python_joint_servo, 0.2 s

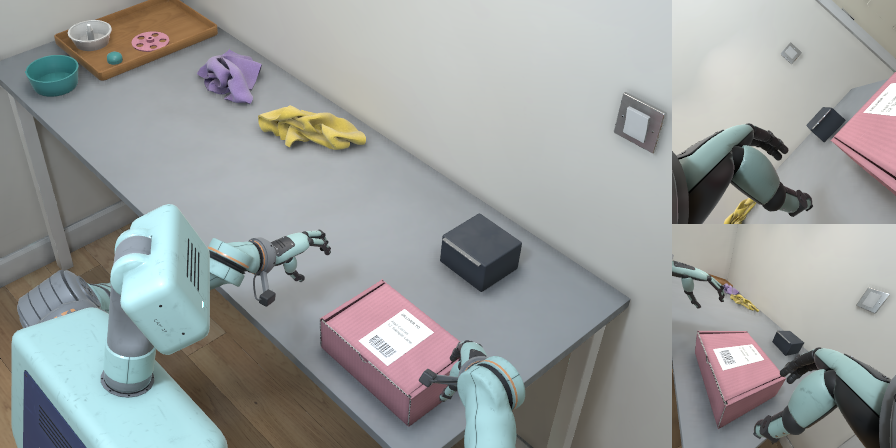R joints 48 57 -9 114 103 -87 50, 533 -180 938, -6 39 -92, 88 46 14, 60, tips 12 3 105, 18 75 106, 3 75 105. L joints 38 37 -17 134 36 -102 74, 550 183 910, 51 -1 -86, -86 2 -51, 55, tips 12 -6 105, 18 -73 105, 4 -73 105. Torso joints 151. Base. Camera -198 -750 2070, 49 57 -67, 76 -66 0
right.servo_j([0.839, 0.989, -0.159, 1.994, 1.804, -1.525, 0.873])
right.gripper.move(0.060)
right.move_thumb(0.012, 0.003, 0.105)
right.move_index(0.018, 0.075, 0.106)
right.move_middle(0.003, 0.075, 0.105)
left.servo_j([0.668, 0.648, -0.305, 2.342, 0.620, -1.779, 1.290])
left.gripper.move(0.055)
left.move_thumb(0.012, -0.006, 0.105)
left.move_index(0.018, -0.073, 0.105)
left.move_middle(0.004, -0.073, 0.105)
torso.move(0.151)
base.move(0.000, 0.000, 0.000)

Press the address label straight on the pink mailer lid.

finish()
